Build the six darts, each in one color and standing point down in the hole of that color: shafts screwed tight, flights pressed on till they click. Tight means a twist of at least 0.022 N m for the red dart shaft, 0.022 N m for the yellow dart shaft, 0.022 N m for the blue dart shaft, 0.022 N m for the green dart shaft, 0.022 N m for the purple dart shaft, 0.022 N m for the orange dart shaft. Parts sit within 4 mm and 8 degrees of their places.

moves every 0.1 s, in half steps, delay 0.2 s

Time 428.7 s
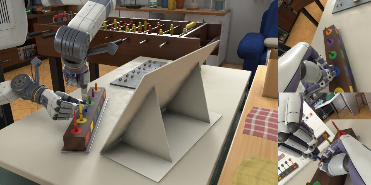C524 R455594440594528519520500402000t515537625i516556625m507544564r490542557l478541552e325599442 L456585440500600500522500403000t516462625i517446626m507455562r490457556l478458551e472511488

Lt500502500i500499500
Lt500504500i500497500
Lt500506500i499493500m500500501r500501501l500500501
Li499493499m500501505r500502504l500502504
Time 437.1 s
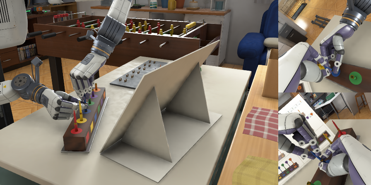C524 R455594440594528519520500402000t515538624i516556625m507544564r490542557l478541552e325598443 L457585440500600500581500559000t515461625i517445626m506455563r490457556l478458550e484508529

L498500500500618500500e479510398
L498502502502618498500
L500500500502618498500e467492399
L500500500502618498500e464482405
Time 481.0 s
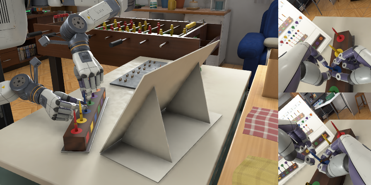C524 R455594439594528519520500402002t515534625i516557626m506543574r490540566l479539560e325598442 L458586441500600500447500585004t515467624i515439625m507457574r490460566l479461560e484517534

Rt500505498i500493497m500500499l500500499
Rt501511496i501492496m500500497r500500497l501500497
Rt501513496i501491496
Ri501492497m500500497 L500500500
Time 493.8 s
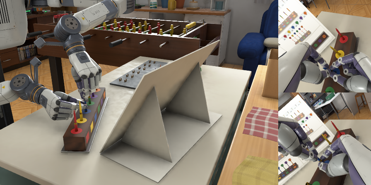C524 R455594439594528519520500402000t516537624i517555626m507545563r490543556l478542551e325599442 L457586440500600500439500579000t515462624i516447626m506456571r490460563l479461556e484518529

L502498500498514500500t501490497i502510496m500500497r500499497l500500498
Lt499494498i501506498m500500497
Lt499495499l500499499
L498500500500516500500i501506498m500499499r499499499e503486504
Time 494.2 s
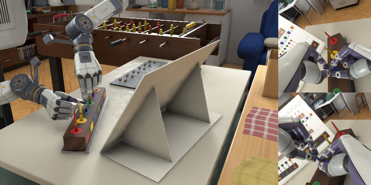C524 R455594440594528519520500402000t516537624i517555626m507545563r490543556l478542551e325599442 L457586440500600500467500594000t516462624i516446626m506456567r490460560l479460554e484515536

Re500498500 L498500502502546500500r500499500e499462506
L500500502502568500500m500500501r500499501l500500501
L502500500500570502500
L502500498498564502500t501493498i501507498e497458486
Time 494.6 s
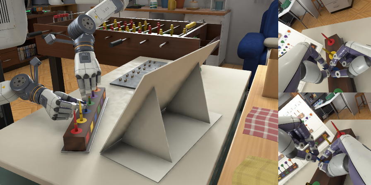C524 R455594439594528519520500402000t516537624i517555626m507545563r490543556l478542551e325598442 L456586440500600500481500598000t515462625i516446626m506456565r490459558l479459553e484512536

L502500498498558500500t501492497i501508497m500500499r500500499l500500499
L502500498500556500500t501490496i502509497m500499498r500499498l500499498
R498500500 L502500500500560500500t500489496i502510497
L502500500500568500500t500488496i502510496m500499498r499499498e503544485
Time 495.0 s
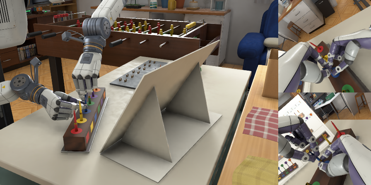C524 R455594439594528519520500402000t516537624i517555626m507545563r490543556l478542551e325598442 L456586440500600500527500596000t516462624i517447625m506456566r490458559l479459553e483503535

L500500498498574502500t499489496m500500498
Rt502509497i501488495 L500500498500586502500i501510496l500500499
L502500498500598500500t499491497r500500499e497538435
L499498496500608500500i501508497
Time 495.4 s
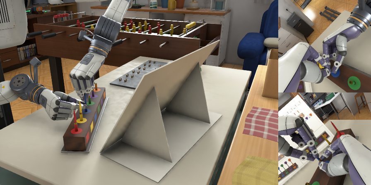C524 R454594439594528519520500402000t516539624i517556626m507545563r490543556l478542551e325598442 L456586440500600500567500574000t517459624i518451624m506455564r490457557l478458552e484511532

L499498494500612500500i501509496e486516401
L499500494500612500500
L497500495502612500500e473500399
Re504508499 L495500495502612500500
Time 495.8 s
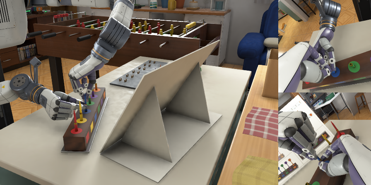C524 R455594439594528519520500402000t516539624i516556625m507545563r490543556l478542551e325598442 L457586440500600499600500510000t518460624i518451625m506455563r490457556l478458551e483517517

L497498495502608500500e468488417
Re504506499 L497498495502582500500
L497498495502540500500
hold
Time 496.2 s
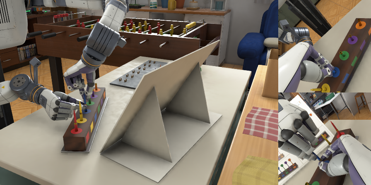C524 R454594439594528519520500402000t516539624i516556625m507545563r490543556l478542551e325598442 L456586440500600499578500437000t520458624i518450624m506455563r490457556l478458551e477517499

hold
Rt501508498i502489496 Lt496493497
Rt501503499i501495498 Lt495496498i500507497m500500501r500500501l500500501
Rt500499500i500501500 Lt495505500i499497500m500501506r500503503l501501503
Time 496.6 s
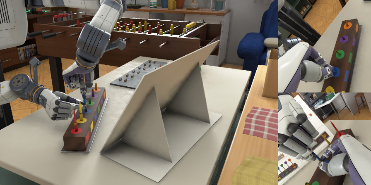C524 R454594439594528519520500402000t516539624i516555625m507545563r490543556l478542551e325598442 L456586440500600500566500425000t521457623i517449625m506455563r490457556l478458551e476517495

Rt500497500i499503500 Lt494512501i498489500m500501509r500502506l501502507
Rt500495500i499504500 Lt494514502i498486501m500501506l501502504
Rt500494500i499506500m500500502r500499502l500499501 Lt495513501i498487500r500500504
Rm500500504r500498506l500498505 Lt499506500i499494500m500500502l500500502
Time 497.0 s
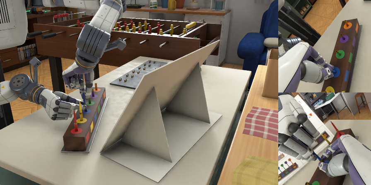C524 R454594440594528519520500402000t515537624i516558626m507545563r490543556l478542551e325598442 L456586440500600500566500425000t518461623i516445625m507456568r490459559l478460554e476517495

Rm500497506r500499504l500498504 Lt500502500i500499500r500500502l500500503
Ri500501500m500499507r500497505l501499506 Lt501499500r500500502
Rm499501504r500498504 Lm500500502r500500502
Rm499501504l501499504 Lr500500502l501500501
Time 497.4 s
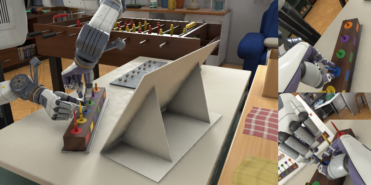C524 R455594439594528519520500402007t515531624i515563626m507544567r490541560l478540554e325598442 L456586440500600500566500425012t514472624i515434625m507457572r490459563l478461558e476517495

Rr500500502l500500502
Rm500500502r500500502
R496498499m500500502l500500501 L500494500
R491498498r500501501 L500488500
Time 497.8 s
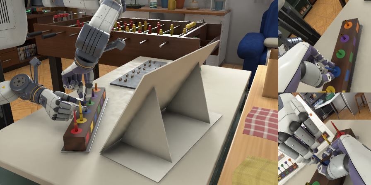C524 R455594439594528519520500402008t515531624i515563626m506544572r490539564l479539559e325598442 L456586440500600500566500425011t515471624i515435625m507457574r490460565l479461559e476517495

R481494498r500501501 L500476500
R474492495 L500466500
R474492495 L500466500
R481494496 L500474500
